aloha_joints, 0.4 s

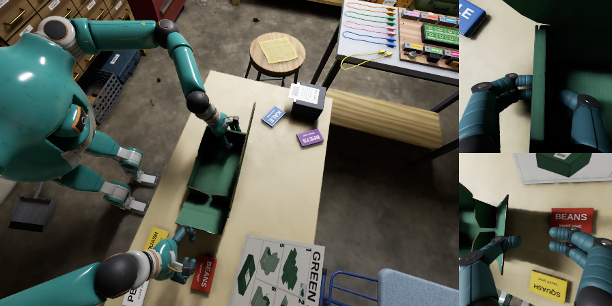R joints 116 85 -94 96 -77 47 -57, 624 -284 100, 42 28 -86, 9 -96 -27, 40, tips 0 -29 130, 12 28 131, -12 28 130. L joints 97 52 -72 91 -128 68 -25, 675 126 12, 56 -3 -83, -5 -100 0, 4, tips 0 11 128, 12 -10 130, -12 -10 130. Torso joints 385. Base. Camera 724 -275 769, -8 41 -91, 98 19 0
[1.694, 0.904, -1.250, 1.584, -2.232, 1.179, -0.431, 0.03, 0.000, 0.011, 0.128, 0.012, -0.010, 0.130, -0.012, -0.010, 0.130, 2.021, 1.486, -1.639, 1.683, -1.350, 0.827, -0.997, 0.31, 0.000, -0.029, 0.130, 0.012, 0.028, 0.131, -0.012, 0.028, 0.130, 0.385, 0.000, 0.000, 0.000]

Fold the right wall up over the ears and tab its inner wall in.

[1.663, 0.892, -1.271, 1.571, -2.277, 1.146, -0.413, 0.00, 0.000, -0.006, 0.116, 0.012, 0.006, 0.120, -0.012, 0.006, 0.121, 1.948, 1.427, -1.620, 1.644, -1.202, 0.709, -1.118, 0.32, 0.000, -0.029, 0.130, 0.012, 0.027, 0.131, -0.012, 0.027, 0.130, 0.384, 0.000, 0.000, 0.000]
